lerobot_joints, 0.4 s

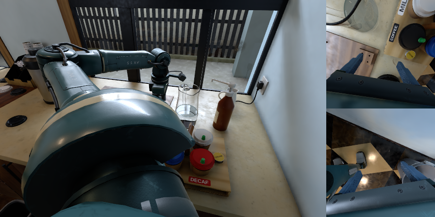R joints 3 37 -87 49 -160 14 -113, 91 -360 488, 0 -1 -100, 2 -100 1, 110. L joints 78 114 -86 103 -88 80 -41, 242 605 1028, 4 3 -100, -50 -87 -5, 96. Torso joints 476. Base. Head 70 36. Camera 59 82 1419, 28 76 -59, 94 -34 0
{"right_j1.pos": 2.8, "right_j2.pos": 37.2, "right_j3.pos": -86.6, "right_j4.pos": 49.4, "right_j5.pos": -160.3, "right_j6.pos": 14.0, "right_j7.pos": -113.0, "right_grip.pos": 100, "left_j1.pos": 78.2, "left_j2.pos": 113.7, "left_j3.pos": -85.9, "left_j4.pos": 102.7, "left_j5.pos": -88.3, "left_j6.pos": 80.1, "left_j7.pos": -40.8, "left_grip.pos": 87, "t1.pos": 475.8, "forward.pos": 0.0, "left.pos": 0.0, "turn_left.pos": 0.0, "pan.pos": 70.0, "tilt.pos": 36.5}

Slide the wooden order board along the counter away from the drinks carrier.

{"right_j1.pos": 2.8, "right_j2.pos": 37.0, "right_j3.pos": -86.7, "right_j4.pos": 49.2, "right_j5.pos": -160.2, "right_j6.pos": 13.9, "right_j7.pos": -113.1, "right_grip.pos": 100, "left_j1.pos": 79.5, "left_j2.pos": 111.9, "left_j3.pos": -92.6, "left_j4.pos": 90.2, "left_j5.pos": -87.6, "left_j6.pos": 73.7, "left_j7.pos": -11.6, "left_grip.pos": 87, "t1.pos": 476.4, "forward.pos": 0.1, "left.pos": 0.0, "turn_left.pos": 0.0, "pan.pos": 70.0, "tilt.pos": 36.5}
